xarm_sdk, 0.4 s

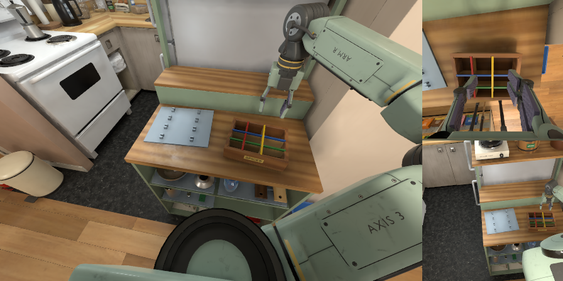R 684 -160 173, 0 0 -100, -19 -98 0, 61. Camera 232 8 514, 64 7 -77, 11 -99 0
arm.set_servo_cartesian([684.3, -159.5, 172.8, 179.9, 0.1, -11.1])
arm.set_gripper_position(429)

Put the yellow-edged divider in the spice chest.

arm.set_servo_cartesian([684.7, -159.3, 175.8, 179.8, 0.0, -11.1])
arm.set_gripper_position(806)
